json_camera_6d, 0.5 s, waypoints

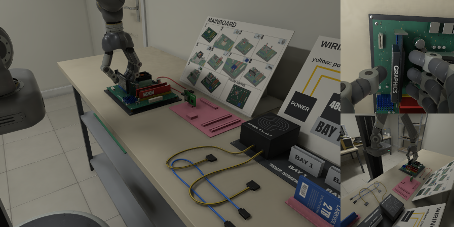R -186 -144 1025, 6 87 50, 85 -30 43, 31, tips 0 -28 175, 30 26 178, 0 26 178, -30 26 178. Camera 434, -2 -88 -47
{"arm": {"position": [-0.186, -0.144, 1.025], "rotation": [-0.525, -0.396, 0.753, 0.849, -0.303, 0.433], "gripper": 0.031, "thumb": [0.000, -0.028, 0.175], "index": [0.030, 0.026, 0.178], "middle": [0.000, 0.026, 0.178], "ring": [-0.030, 0.026, 0.178]}}

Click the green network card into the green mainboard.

{"arm": {"position": [-0.187, -0.162, 1.015], "rotation": [-0.525, -0.397, 0.753, 0.849, -0.304, 0.432], "gripper": 0.032, "thumb": [0.000, -0.029, 0.175], "index": [0.030, 0.027, 0.178], "middle": [0.000, 0.027, 0.178], "ring": [-0.030, 0.027, 0.178]}}
